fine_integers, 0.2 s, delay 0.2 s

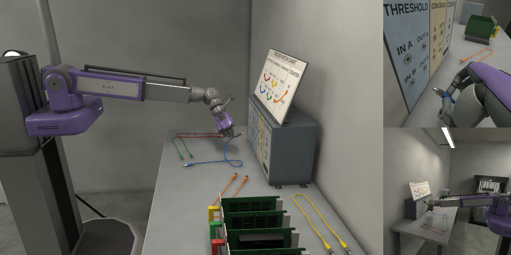R 809 -47 71, 50 -1 -87, 0 -100 1, 0, tips 18 38 104, 19 56 103, 7 33 70, -8 29 64, -17 31 57. Base. Camera 628 -1193 589, -2 93 -37, 100 0 -5
80860,-4734,7069,30276,-36,8126,0,1777,3827,10406,1931,5601,10291,683,3285,7019,-818,2855,6415,-1727,3086,5659,0,0,0

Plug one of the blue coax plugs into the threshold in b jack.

82517,-4712,5715,30360,-227,8093,41,2158,6112,8361,2456,3536,8651,680,3296,7018,-861,2870,6254,-1657,3092,5738,-5,-12,0
